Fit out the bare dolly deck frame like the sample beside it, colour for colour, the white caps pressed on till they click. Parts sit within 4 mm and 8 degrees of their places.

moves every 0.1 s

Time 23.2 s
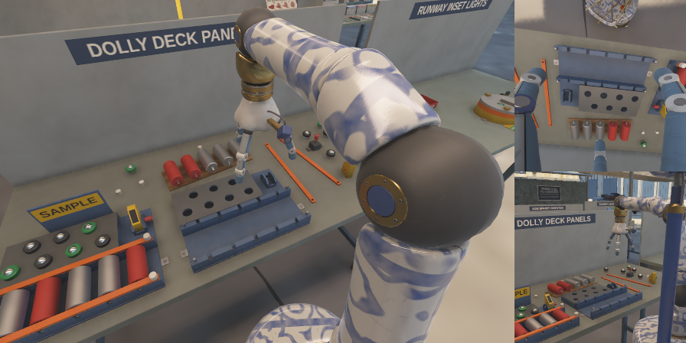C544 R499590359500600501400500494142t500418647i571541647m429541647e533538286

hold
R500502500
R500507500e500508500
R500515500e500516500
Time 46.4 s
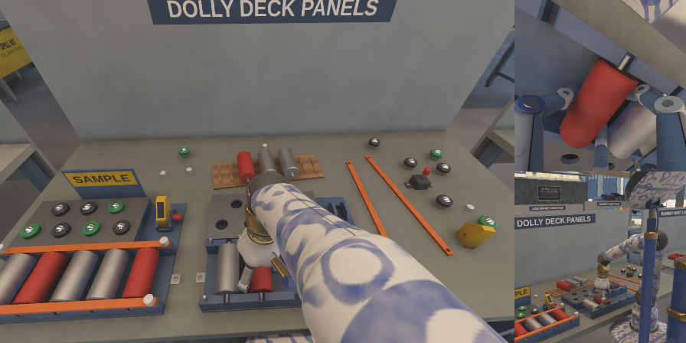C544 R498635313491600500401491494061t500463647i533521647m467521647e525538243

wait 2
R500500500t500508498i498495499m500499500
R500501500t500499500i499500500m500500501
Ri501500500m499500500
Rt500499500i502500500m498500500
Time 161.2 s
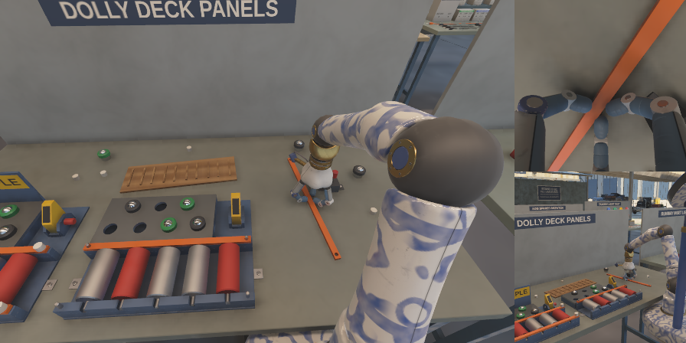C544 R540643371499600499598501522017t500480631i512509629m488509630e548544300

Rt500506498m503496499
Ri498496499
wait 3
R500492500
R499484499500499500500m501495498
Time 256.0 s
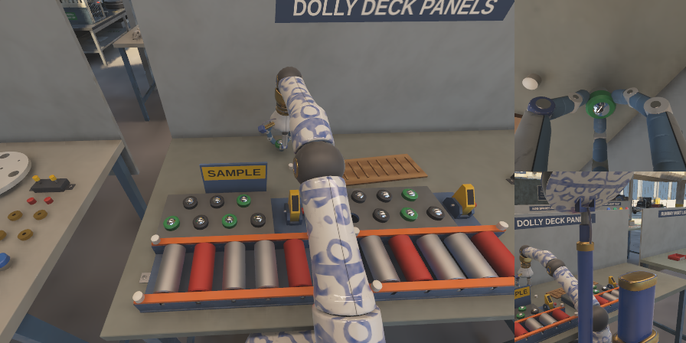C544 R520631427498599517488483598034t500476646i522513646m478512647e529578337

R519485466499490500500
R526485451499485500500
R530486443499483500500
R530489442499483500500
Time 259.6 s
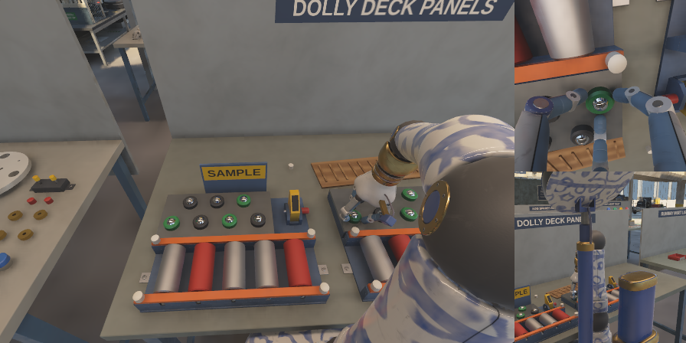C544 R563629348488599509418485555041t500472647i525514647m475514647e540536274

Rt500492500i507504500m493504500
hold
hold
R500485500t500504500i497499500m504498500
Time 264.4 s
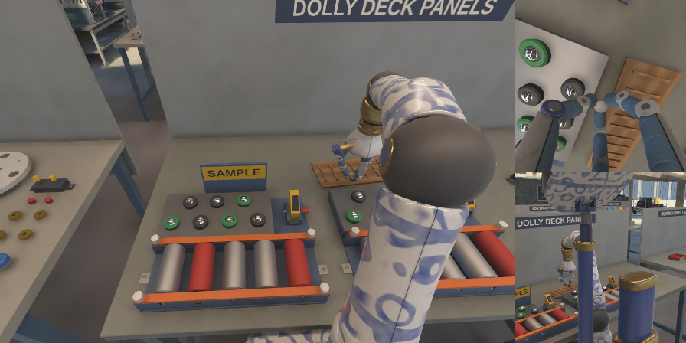C544 R569619374500600501511499599012t500487646i513507646m487507646e545543299

R549492460499506499500
R550494460499506500500
R550495460499506500500
R549497460499506500500
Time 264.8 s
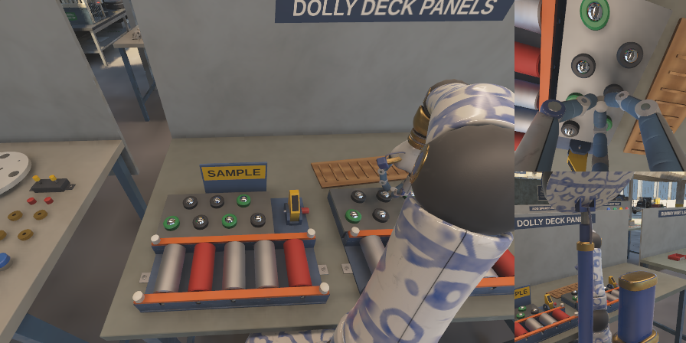C544 R589617358500600500519500598012t500487646i513507646m487507646e548540290

R549498460499506500500
R549499459499506499500
R549500459500506499500
R549501460500506500500
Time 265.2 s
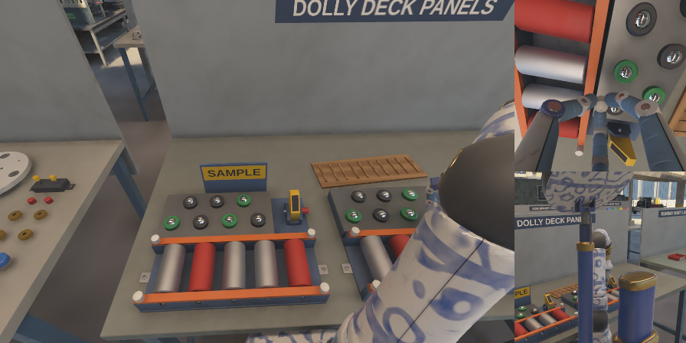C544 R613616339499600501529500596012t500487646i513507646m487507646e553540286

R549502461499506500500
R549502460499506499500
R549502459500506499500
R549503460500506499500
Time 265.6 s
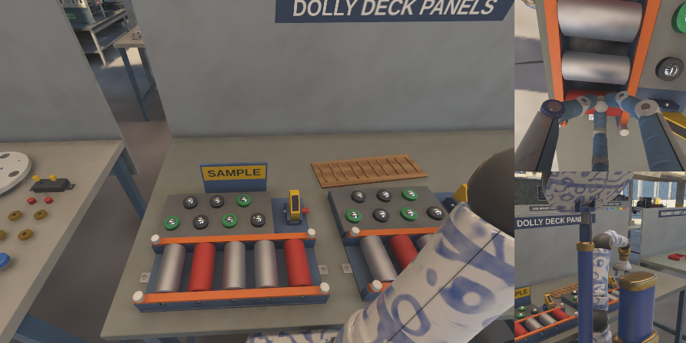C544 R635617321499600500538500593012t500487646i513507646m487507646e562542286

R549504461500505499500
R546504463500505499500
R534504472499504499500
R521504483499503499500
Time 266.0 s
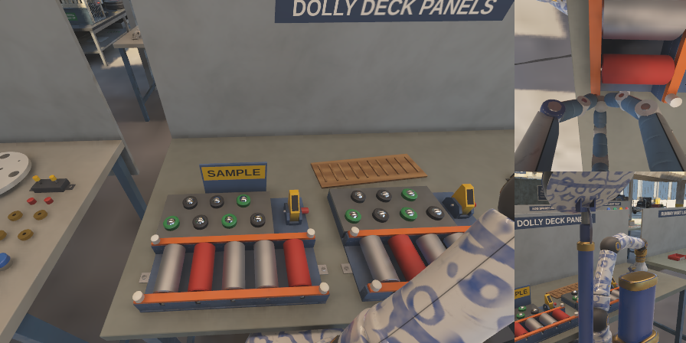C544 R652619307499600500544501590012t500487646i513507646m487507646e573548287

R509503492
R503502498
hold
hold
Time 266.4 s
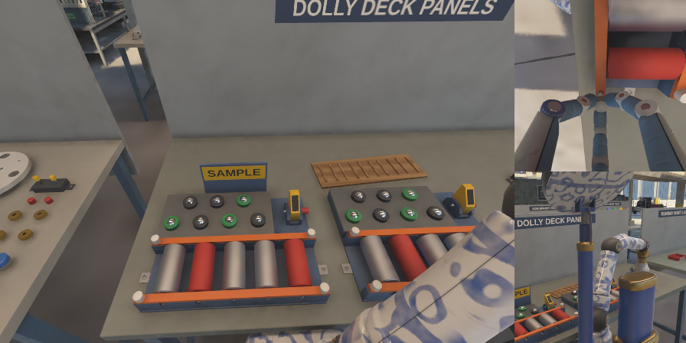C544 R653620306500600500544500590012t500487646i513507646m487507646e575549287

hold
R498503499501500501500
R498507499
R499508499
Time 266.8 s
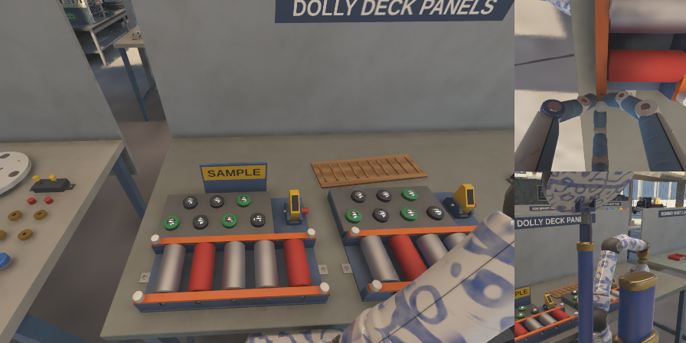C544 R653622306499600500544500590012t500487646i513507646m487507646e575549287

R499508500
R499505500i486494492
hold
R500500500
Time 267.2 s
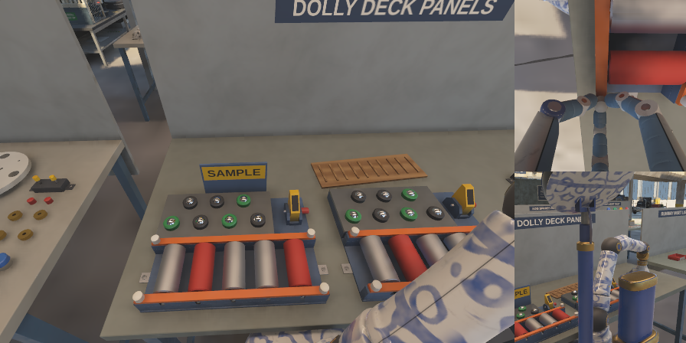C544 R653624306499600500544500590012t500487646i512508646m487507646e575549287

R500500500
Rt500507497i490495495m510495495
R500501500t500502499i497498499m504498499
R500503500t500499500i501500500m499500500
Rt500499500i501501500m499501500
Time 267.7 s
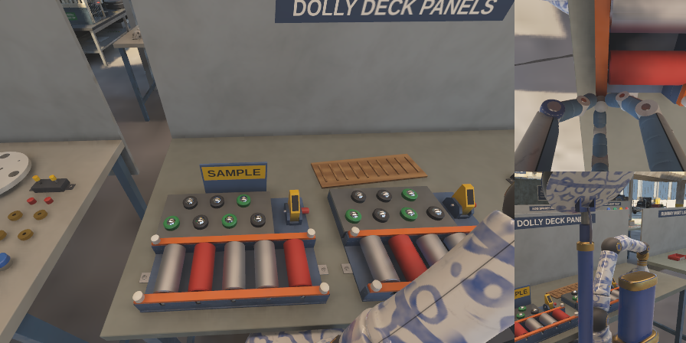C544 R653625306499600500544500590015t500486646i513508647m486507647e576549287

Rt500498499i501501499m499501499
Rt500498499i502501499m498501499
R500499501t500494500i505503500m495503500
R500495501t500493501
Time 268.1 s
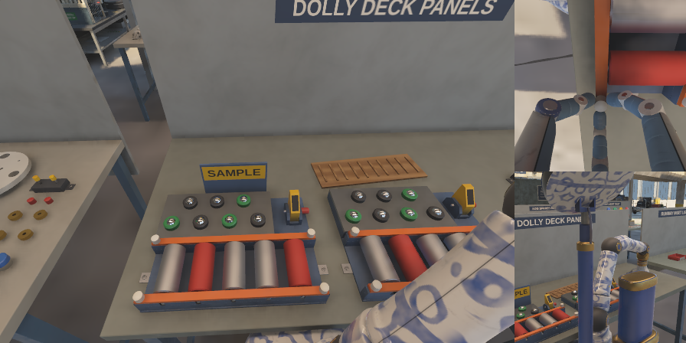C544 R653625306499600500544500590021t500483646i516510646m483509646e576549287

R500490501
R500488500i502500500
R499489500i501500500
R500493500
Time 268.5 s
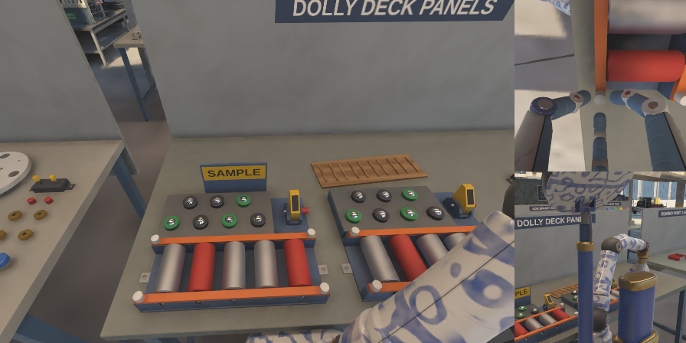C544 R653620306499600500544500590029t500477647i519511646m480511647e575548287

hold
hold
hold
R500501500t500503500i498499500m503499500
Rt500505500i496498500m505498500
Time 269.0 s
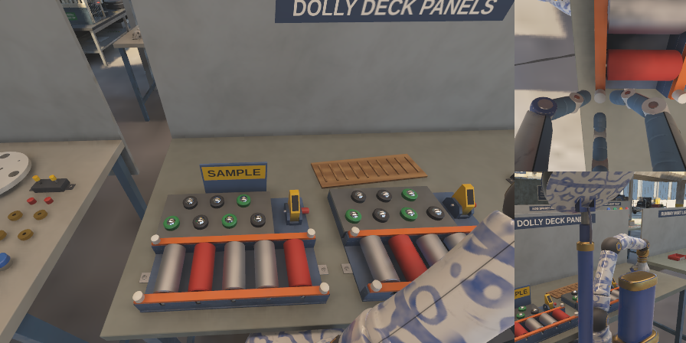C544 R653620306499600500544500590029t500477647i519512646m480511647e575548287

R500501500t500505500
R500501500t500505500i496497500m505497500
R500501500t500505500i496497500m505497500
R499501500t500505500i496497500m505497500
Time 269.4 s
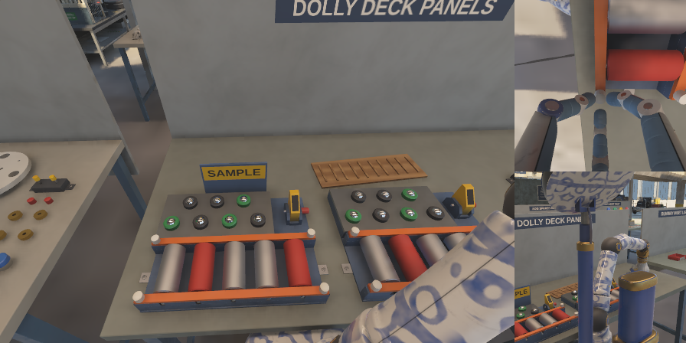C544 R653620306499600500544500590016t500485647i515508646m486508647e575548287

R499502500t500505500i496498500m505497500
R500502500t500505500i496498500m505497500
R500503500t500505500i496498500m505497500
R500505500t500505500i496497500m505497500
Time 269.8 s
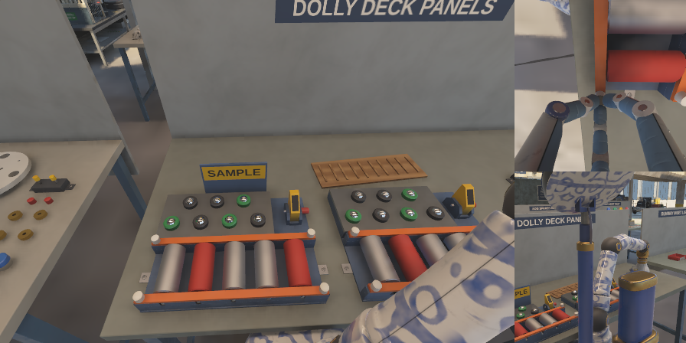C544 R653621306499600500544500590005t500490647i511506647m491505647e575548287

R500508500t500505500i496497500m501499500
R499512500i495497500
R498514500t500502499i498499499m502498499
R499516500499500501500t500506496i492495495m508494496
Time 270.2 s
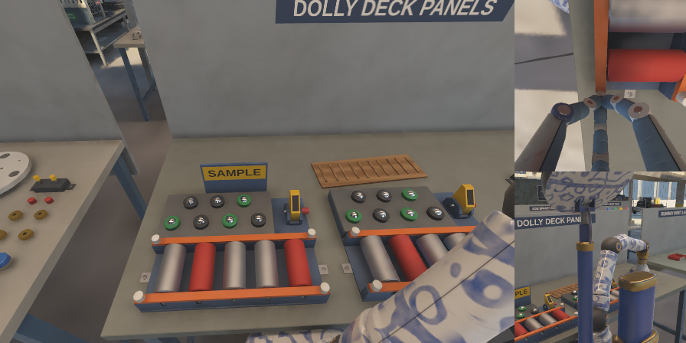C544 R653622306501600501544499590000t500493648i508505647m492505647e576548287

R499516500
R499515500
R499510500m509495496
R499506500t500507497
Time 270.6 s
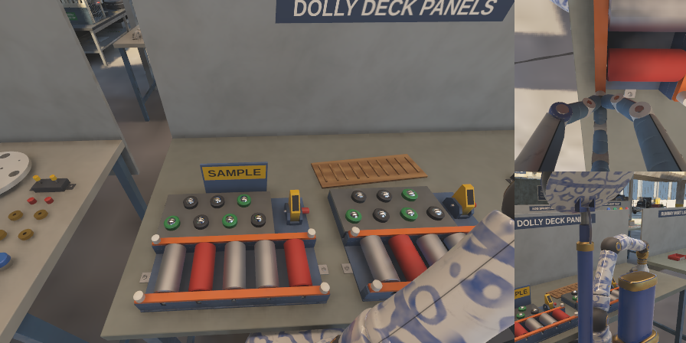C544 R653622306501600501544499590000t500493647i508505647m493504646e575548287

R499505500
hold
hold
R499497500t500503498i496497497m505497497
R499488498t500489500i508504500m493504500
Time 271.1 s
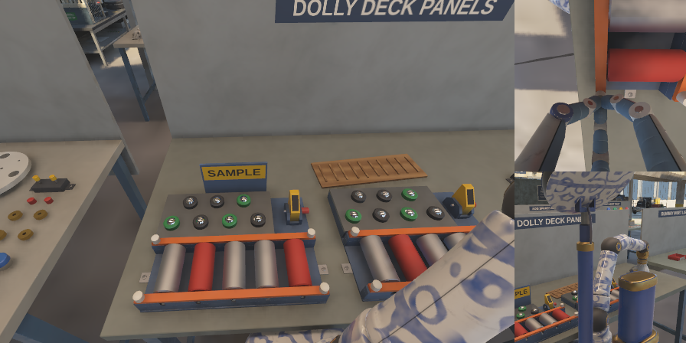C544 R653621306500600500544500590000t500494647i507504646m493505646e575548287

R499481491500501500500t500478501i521512501m479512501
R498479480500503500500t500476500i525514501m475514501
R497481462500505500500t500479499
R497482445500507500500t500488499
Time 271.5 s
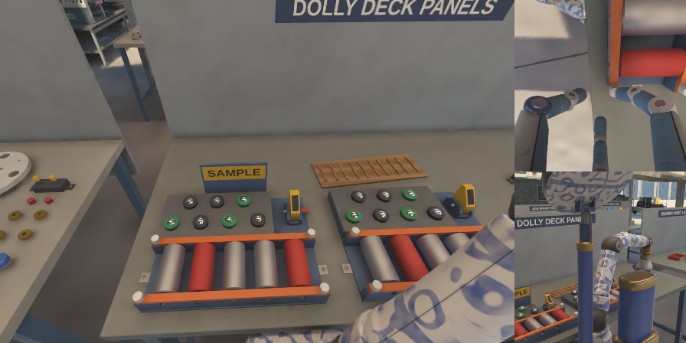C544 R652614300500600500547500588044t500471647i527515647m474515647e573546283

R496483438500508500500
R496486441500508501500
R497488456500506501500
R498491472499503500500
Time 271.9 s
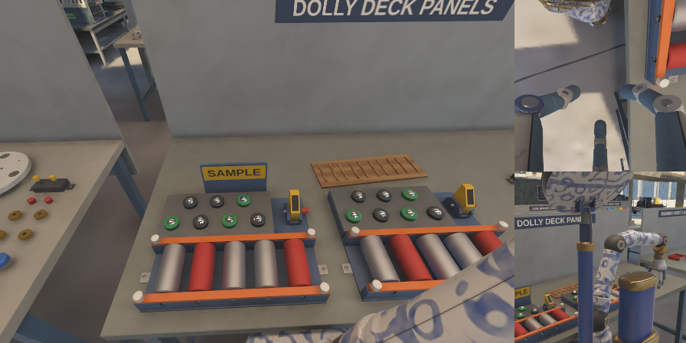C544 R651607273500600501558499582059t500463646i533519647m468519647e570543275

R499495487499501500500
hold
hold
hold
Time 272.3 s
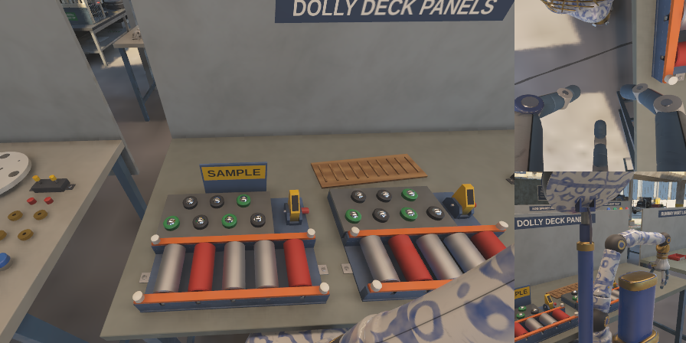C544 R651606270500600500558500581059t500463646i533519647m468519647e570543274

hold
hold
hold
hold
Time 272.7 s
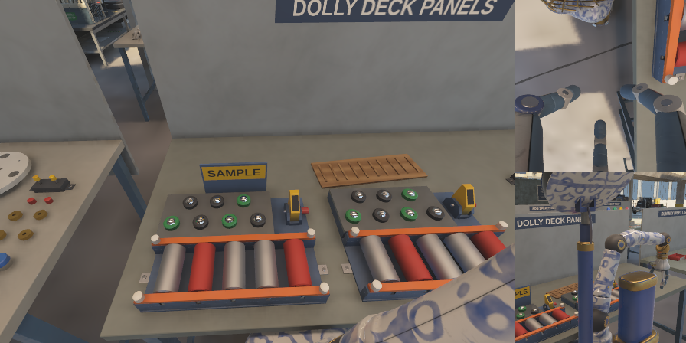C544 R651606270500600500558500581059t500463646i533519647m468519647e570543274

hold
hold
hold
hold
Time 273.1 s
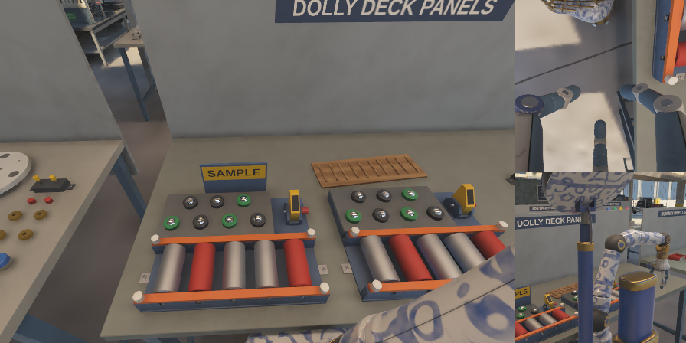C544 R651606270500600500558500581059t500463646i533519647m468519647e570543274

done
